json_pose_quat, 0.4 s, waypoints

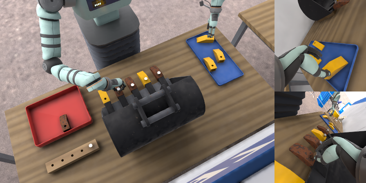R 408 -120 120, 0 0 -100, 0 100 0, 8, tips 13 29 104, 20 50 105, 3 50 105. L 293 525 88, -1 0 -100, -88 47 0, 52, tips 13 -7 105, 18 -72 106, 4 -71 106. Base. Camera 895 -206 1051, -41 16 -90, 44 90 -4
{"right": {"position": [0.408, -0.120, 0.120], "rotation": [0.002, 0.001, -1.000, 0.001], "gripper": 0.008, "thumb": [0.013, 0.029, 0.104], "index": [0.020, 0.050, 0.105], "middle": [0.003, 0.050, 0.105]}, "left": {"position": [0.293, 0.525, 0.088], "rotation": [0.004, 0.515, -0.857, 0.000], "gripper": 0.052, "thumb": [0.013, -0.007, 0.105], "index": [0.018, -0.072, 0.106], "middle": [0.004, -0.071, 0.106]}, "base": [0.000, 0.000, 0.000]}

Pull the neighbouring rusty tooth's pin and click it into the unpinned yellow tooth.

{"right": {"position": [0.407, -0.149, 0.140], "rotation": [0.002, 0.002, -1.000, 0.002], "gripper": 0.000, "thumb": [0.013, 0.039, 0.101], "index": [0.019, 0.043, 0.103], "middle": [0.005, 0.043, 0.103]}, "left": {"rotation": [0.003, 0.511, -0.860, 0.000], "gripper": 0.053, "middle": [0.004, -0.072, 0.106]}}
